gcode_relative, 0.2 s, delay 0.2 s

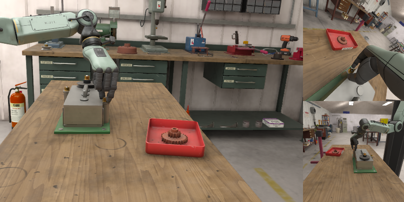R 314 -472 103, 0 1 -100, -72 -70 0, 12, tips 19 34 149, 21 77 150, 8 53 78, -14 50 71. Base. Camera -638 -775 364, 95 15 -26, 17 -98 6

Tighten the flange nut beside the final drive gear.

G91 G1 X0.0 Y0.0 Z0.0 A0.0 B0.5 C14.5 S13.3
M100 (middle) 0.0 -1.0 2.4
M100 (ring) 0.0 -0.2 1.2
